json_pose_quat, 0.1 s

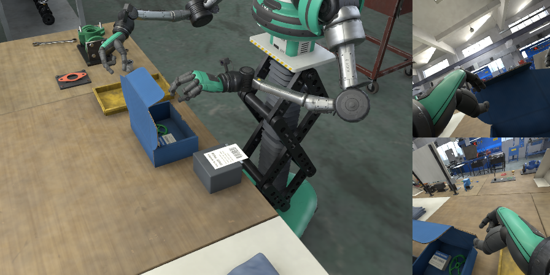R 584 -161 209, 1 77 -64, 100 -1 0, 16, tips 15 25 124, 15 69 125, 7 44 75, -10 40 66, -22 39 60. L 475 99 221, 81 -21 -55, -58 -8 -81, 32, tips 15 -23 124, 24 -70 126, 6 -71 125, -10 -41 66, -21 -39 59. Base. Camera 884 1063 893, -36 -69 -63, -89 46 0
{"right": {"position": [0.584, -0.161, 0.209], "rotation": [0.298, -0.646, -0.636, -0.300], "gripper": 0.016, "thumb": [0.015, 0.025, 0.124], "index": [0.015, 0.069, 0.125], "middle": [0.007, 0.044, 0.075], "ring": [-0.010, 0.040, 0.066], "little": [-0.022, 0.039, 0.060]}, "left": {"position": [0.475, 0.099, 0.221], "rotation": [0.244, -0.615, 0.631, -0.405], "gripper": 0.032, "thumb": [0.015, -0.023, 0.124], "index": [0.024, -0.070, 0.126], "middle": [0.006, -0.071, 0.125], "ring": [-0.010, -0.041, 0.066], "little": [-0.021, -0.039, 0.059]}, "base": [0.000, 0.000, 0.000]}

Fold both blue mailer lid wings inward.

{"right": {"position": [0.584, -0.162, 0.209], "rotation": [0.298, -0.646, -0.635, -0.300], "gripper": 0.017, "little": [-0.021, 0.039, 0.060]}, "left": {"position": [0.478, 0.140, 0.223], "rotation": [0.132, -0.638, 0.649, -0.394], "gripper": 0.031, "middle": [0.006, -0.070, 0.125], "little": [-0.022, -0.040, 0.058]}}
